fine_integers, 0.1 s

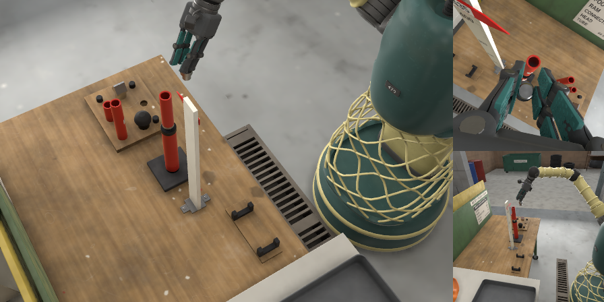R 822 -234 453, 52 9 -85, 17 -99 0, 23. Base. Camera 1371 641 1577, -35 -44 -83, -80 60 2
82241,-23370,45347,-29621,-2552,-8488,2250,0,0,0

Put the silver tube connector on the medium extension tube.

84459,-23334,45350,-29663,-2568,-8442,45,-19,2,-1
